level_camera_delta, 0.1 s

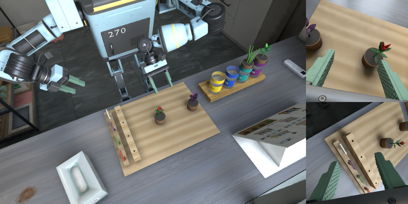R -356 557 491, 53 81 23, 82 -56 9, 56. L 2 665 559, 34 71 -62, -87 -1 -49, 70. Base. Camera 841, -6 81 58, 100 7 0

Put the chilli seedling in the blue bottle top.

R500500500500500500500 L463511474496502497500 B500500500
